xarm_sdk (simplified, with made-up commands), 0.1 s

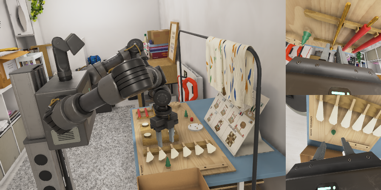R 467 -238 881, 0 0 -100, 89 46 0, 50. L 484 374 800, 0 58 -81, -100 0 0, 24. Base. Camera 349 -1137 1407, 5 95 -32, 99 -8 -11
right.set_servo_cartesian([467.4, -237.6, 881.0, 180.0, -0.1, 117.4])
right.set_gripper_position(386)
left.set_servo_cartesian([483.7, 373.9, 800.4, -179.9, 35.7, -89.7])
left.set_gripper_position(186)
base.move(0.0, 0.0, 0.0)

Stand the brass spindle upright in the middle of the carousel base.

right.set_servo_cartesian([467.2, -237.5, 881.1, 180.0, -0.1, 117.4])
left.set_servo_cartesian([483.8, 373.9, 792.3, -179.9, 35.7, -89.7])
